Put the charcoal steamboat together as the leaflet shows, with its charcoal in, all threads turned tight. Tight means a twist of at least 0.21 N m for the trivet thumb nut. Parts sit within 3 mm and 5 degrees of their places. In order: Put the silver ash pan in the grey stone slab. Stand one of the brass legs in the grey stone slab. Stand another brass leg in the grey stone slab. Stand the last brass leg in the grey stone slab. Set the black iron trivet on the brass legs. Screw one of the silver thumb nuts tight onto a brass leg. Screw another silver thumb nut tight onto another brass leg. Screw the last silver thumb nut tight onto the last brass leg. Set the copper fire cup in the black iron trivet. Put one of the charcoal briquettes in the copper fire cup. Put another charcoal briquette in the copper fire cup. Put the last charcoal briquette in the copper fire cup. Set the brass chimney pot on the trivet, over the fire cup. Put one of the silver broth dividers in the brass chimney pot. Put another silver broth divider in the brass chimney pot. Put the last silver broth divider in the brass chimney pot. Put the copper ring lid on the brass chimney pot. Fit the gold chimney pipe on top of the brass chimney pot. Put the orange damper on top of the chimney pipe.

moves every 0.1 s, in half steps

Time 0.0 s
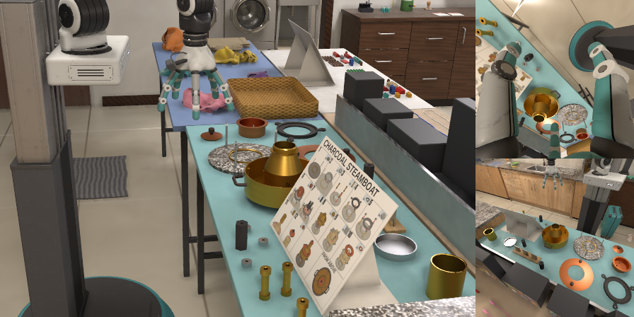C523 R476617612500600500492500600158t500410647i585472647m553573647r447573647l415472647e415492665

R498498501
B502499500
B508495500
B517489500
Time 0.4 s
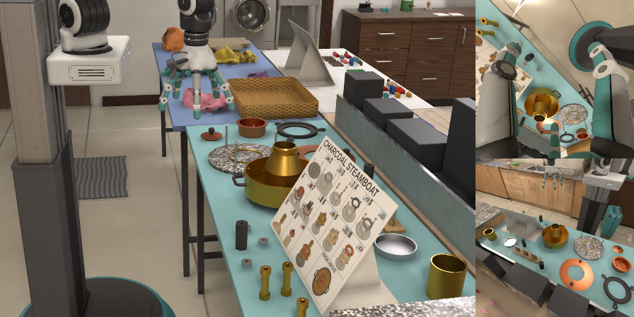C523 R478617612500600500492500600158t500410647i585472647m553573647r447573647l415472647e416492664

B526483500
B534479499
B540475499
B545472499
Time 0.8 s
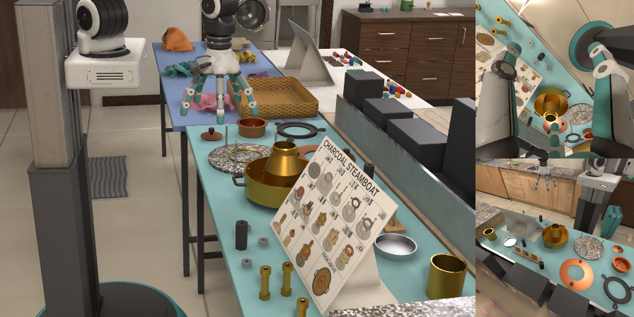C523 R494617603500600500492500600158t500410647i585472647m553573647r447573647l415472647e430492657

B549469500
B552467499
B553466499
B553467499
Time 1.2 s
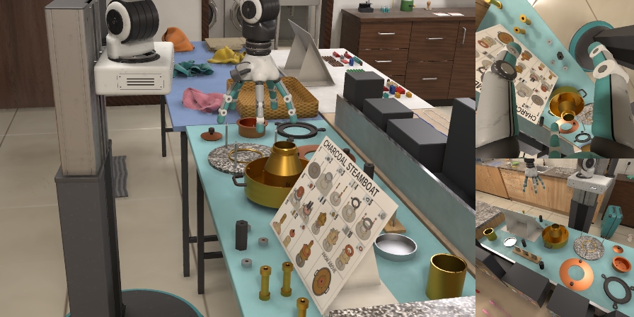C523 R517617590500600500492500600158t500410647i585472647m553573647r447573647l415472647e453492644

B552468500
B549470499
B544472499
B538476499
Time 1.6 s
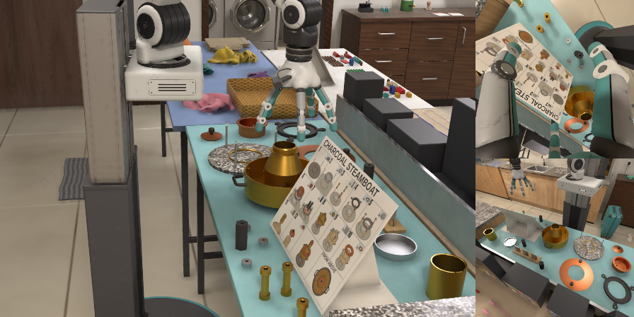C523 R538617579500600500493500600158t500410647i585472647m553573647r447573647l415472647e475492633

B531480500
B524485500
B516490500
B507496500
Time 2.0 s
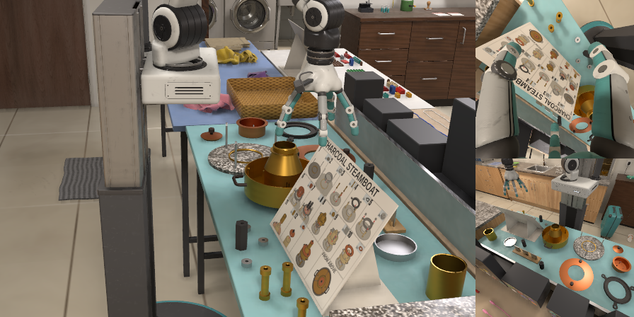C523 R548617573500600500493500600158t500410647i585472647m553573647r447573647l415472647e486492627

hold
hold
hold
hold
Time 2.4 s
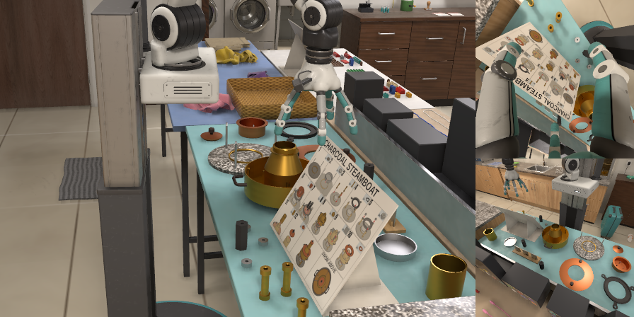C523 R547617574500600500493500600158t500410647i585472647m553573647r447573647l415472647e486492627

hold
hold
hold
hold
R498474501t500503500i497501500m498498500r502498500l503501500
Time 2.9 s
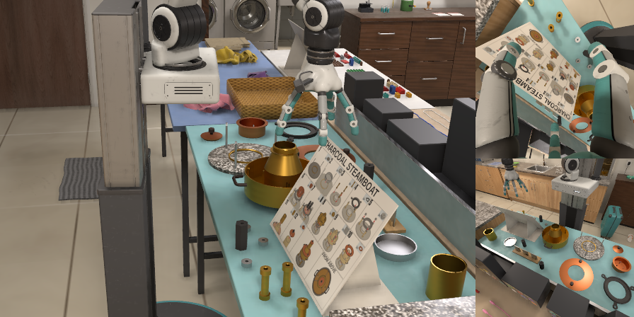C523 R547617574500600500493500600158t500410647i585472647m553573647r447573647l415472647e487492627

R501448502500504500500t500506500i494502500m496495500r504495500l506502500
R512424504500512500500t500509500i491503500m495493500r505493500l508503500
R526418511500518500500t500510500i491503500m494492500r506492500l509503500
R550440519500518500500t500509500i490503500m494491500r506491500l510503500
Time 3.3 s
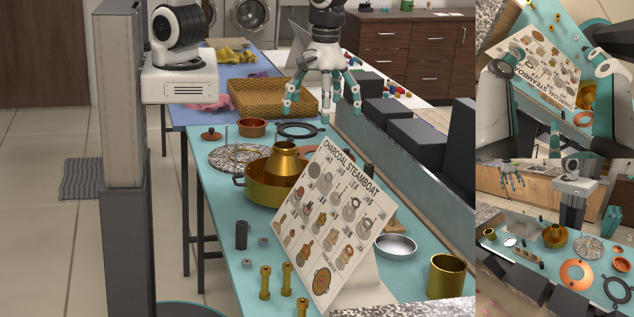C523 R550603575500600500500500600145t500419647i576475647m547565647r453565647l423475647e482490631

R574474524500516500500t500507500i490503500m494491500r506491500l510503500
R596514531500516500500t500505500i496501500m498497500r502497500l504501500
R604544534502518499500t500505500i496501500m498497500r502497500l504501500
R601568533502522499500t500498500i495502500m497496500r503496500l505502500
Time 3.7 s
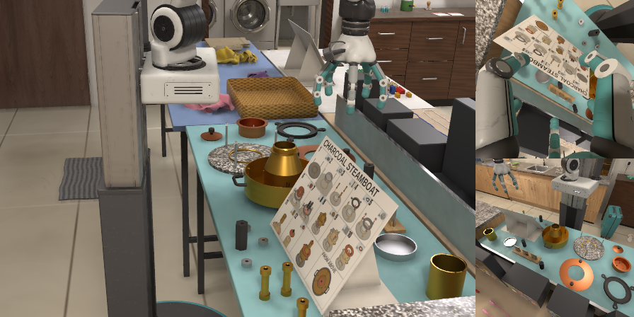C523 R569604581500600500513500599129t500428647i569477647m543559647r457559647l431477647e493494629

R594580531500524500500t500510502i478508500m486481500r514481500l522508500
R587588530499526498500t500499500i499500500m500499500r500499500l501500500
R579594526499528498500t500502499i504499499m502503499r498503499l497499499
R570600524499530498500t500500498i509497499m505507499r495507499l492497499
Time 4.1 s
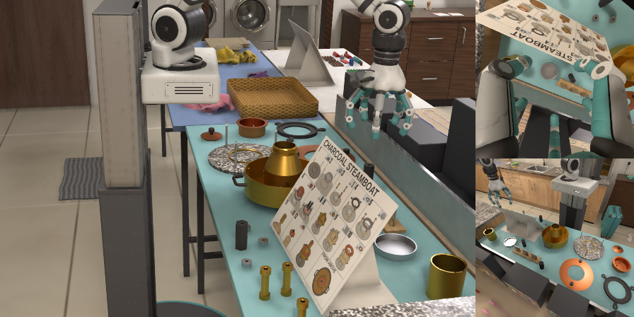C523 R587620587499600500529500596112t500431648i558481648m536550648r464550648l441481648e512505624

R565606522501530497500t500501499i505498499m503504499r497504499l495499499
R559610519501532497500
R552614518499534498500t500499500i501500500
R545618516499534496500
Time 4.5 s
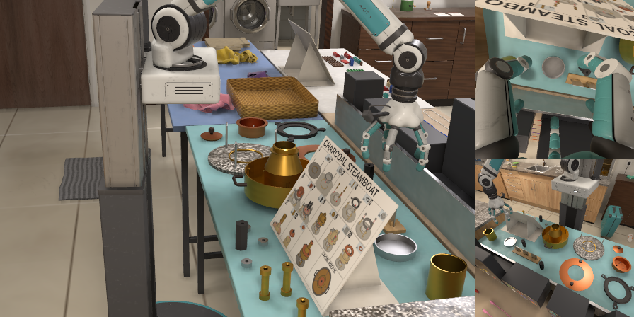C523 R602646592499600500553500585122t500431647i566478646m541556646r459556646l434479646e528520622

R535622512499536496500
R527624509499538498500
R520626507499538498500
R512626504499538498500
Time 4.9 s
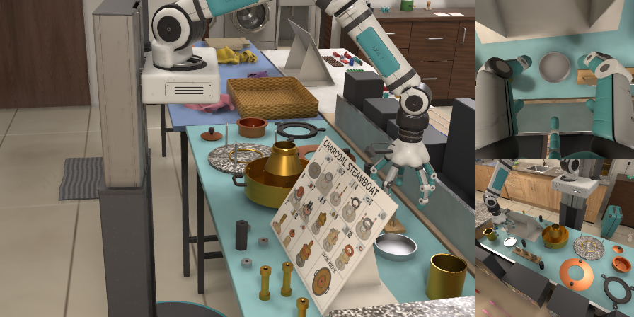C523 R609672594499600500574501567123t500431647i566479646m541556646r459556646l434479646e539540620

R505622502499538498500
R500610500499526498500
R498594501501514497500
R498568501
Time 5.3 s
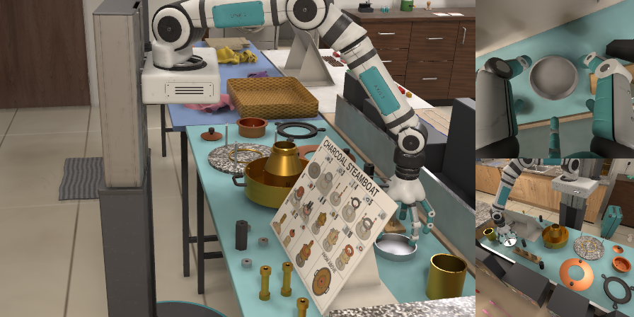C523 R610694595499600500585501552123t500431647i566479646m541556646r459556646l434479646e545559618

R497542499
R497518499
hold
R498498501
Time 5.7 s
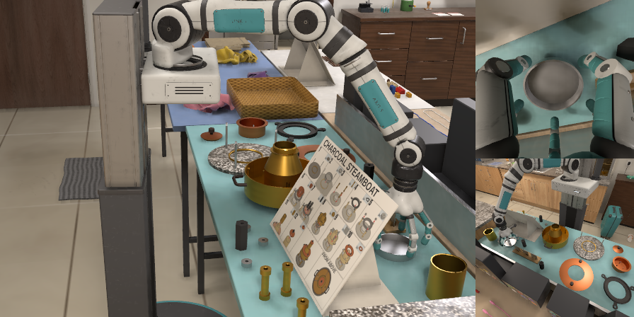C523 R610702595500600500586500551123t500431647i566479646m541556646r459556646l434479646e546564618

hold
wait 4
R496496500
hold
hold
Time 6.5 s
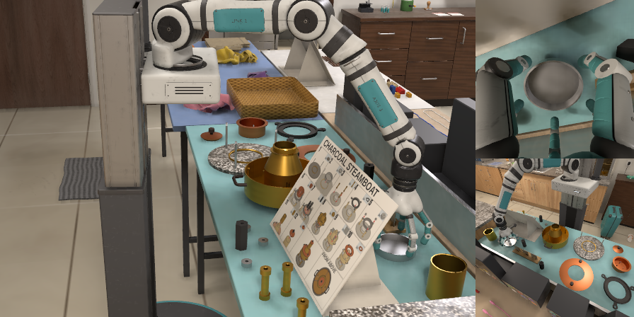C523 R610702595500600500586500551123t500431647i566479646m541556646r459556646l434479646e545563617

hold
R501506497498492501500t500505500i496501500m497497500r503497500l504501500
R502514495498486501500t500506500i495501500m497496500r503496500l505501500
R501524497m497496500r503496500l506501500
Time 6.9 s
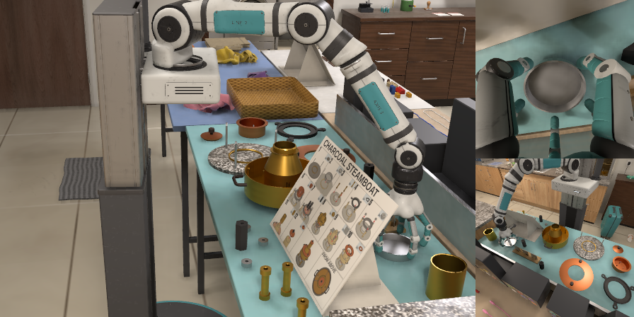C523 R610704594500600500583501556115t500435647i563480646m539553646r461553646l437480646e546565617

R499524498i495502500m497495500r503495500l505501500
R496516500t500497500i495502500m497496500r503496500l505502500
R498504501t500496500i495502500m497496500r503496500l505502500
Ri499500500m497496500r503496500l505502500
Rm500499500r503496500l501500500
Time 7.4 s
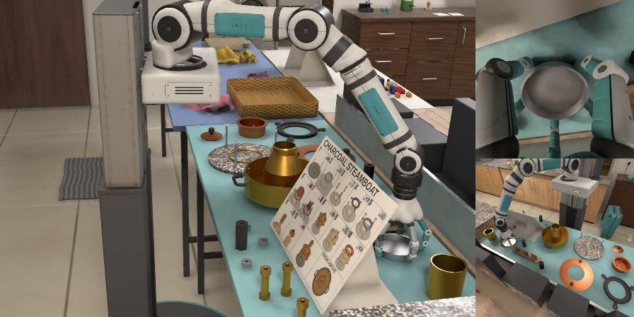C523 R610707594500600500583500556110t500432647i559481646m536549646r464549646l442481646e546569617

Rt500506500i494502500m497496500r503496500l505502500
Rt500512500i486505499m492489499r508490499l513504499
Rt500516500i479507498m487483498r512484498l520507498
Rt500513499i479507497m487483497r512483497l521507497
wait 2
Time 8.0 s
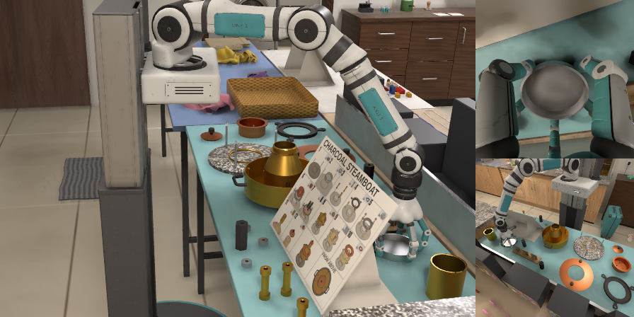C523 R610708594500600500583500556103t500438647i558481646m535547646r466547646l443481646e546569617

R497476499
R498448501
R500412500
R497388503500504500500
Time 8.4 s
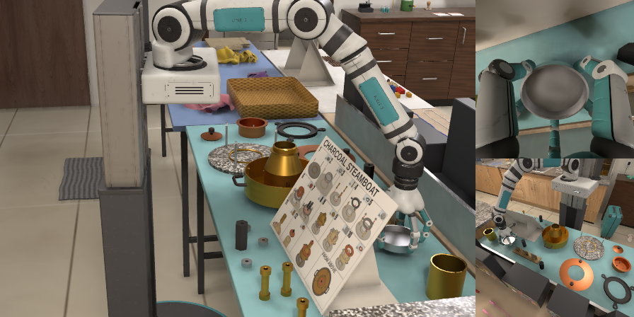C523 R610698594500600500583500556103t500438647i558481646m535547646r466547646l443481646e545560618

R496372506500512500500
R492368512500518500500
R485370521500520500500
R477374533501520502500
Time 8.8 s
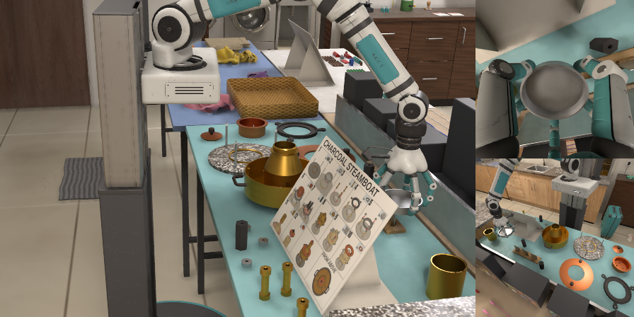C523 R609671596501600499588500547103t500438647i558481646m535547646r466547646l443481646e539537621

R466384550501518502500
R457394565501514502500
R447410577501512502500
R440424588500510500500
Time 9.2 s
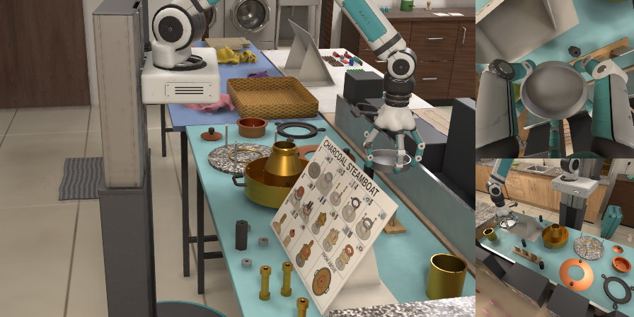C523 R600649609500600499593500536103t500438647i558481646m535547646r466547646l443481646e527517630

R435440597500508500500
R431454603i480508497r512484497l520508497
R430468605501502502500
R428476606
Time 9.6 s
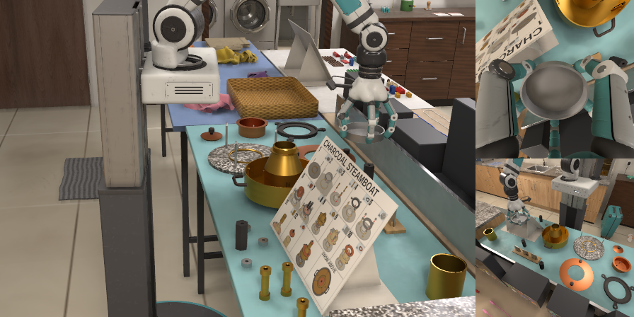C523 R586639630501600499595500532103t500438647i558481646m535547646r466547646l443481646e515503641

R426486607
R427492609503498501500
R427500609503496501500
R426506607501494502500
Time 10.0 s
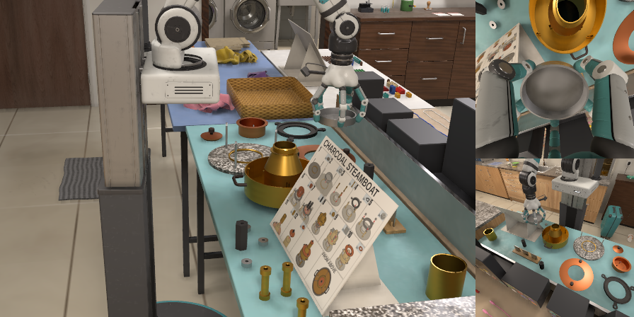C523 R571637654500600499594500533103t500438647i558481646m535547646r466547646l443481646e504497650

R426512607501490502500
R426514607503490501500
R428520606503488501500
R428524606503486501500
